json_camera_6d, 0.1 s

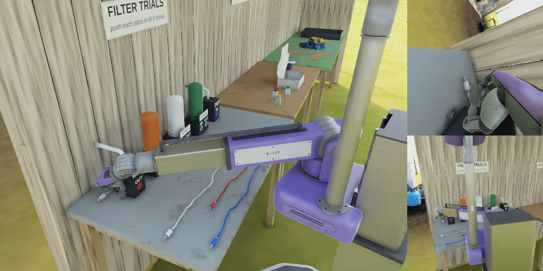R -364 213 1238, 6 52 85, -99 -4 9, 16, tips 17 23 104, 17 72 105, 7 36 87, -9 32 78, -18 32 70. Base. Camera 837, -1 -88 -48
{"arm": {"position": [-0.364, 0.213, 1.238], "rotation": [-0.083, 0.853, -0.515, -0.995, -0.041, 0.092], "gripper": 0.016, "thumb": [0.017, 0.023, 0.104], "index": [0.017, 0.072, 0.105], "middle": [0.007, 0.036, 0.087], "ring": [-0.009, 0.032, 0.078], "little": [-0.018, 0.032, 0.070]}, "base": [0.000, 0.000, 0.000]}

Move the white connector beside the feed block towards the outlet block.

{"arm": {"position": [-0.364, 0.214, 1.238], "rotation": [-0.084, 0.853, -0.515, -0.995, -0.042, 0.092], "gripper": 0.016, "thumb": [0.017, 0.023, 0.104], "index": [0.017, 0.072, 0.105], "middle": [0.007, 0.036, 0.087], "ring": [-0.009, 0.032, 0.078], "little": [-0.018, 0.032, 0.071]}, "base": [0.024, 0.005, 0.000]}
